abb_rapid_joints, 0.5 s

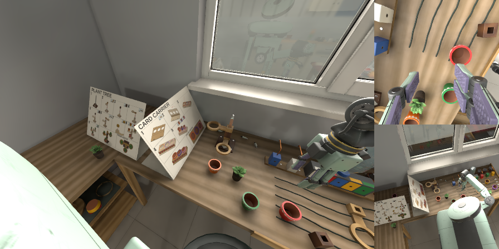R joints 81 104 -74 110 -67 98 98, 621 -159 174, -2 7 -100, -90 -43 -1, 54. Torso joints 593. Base. Camera 228 45 573, 65 41 -64, 53 -85 0
MoveAbsJ [81.5,104.1,-74.1,110.5,-66.9,98.4,97.9], vmax, fine, tool0;
g_MoveTo 54.3;
Set_torso [593.3];
Set_base [0.0,0.0,0.0];

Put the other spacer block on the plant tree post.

MoveAbsJ [97.2,98.5,-78.0,119.0,-75.7,96.3,87.0], vmax, fine, tool0;
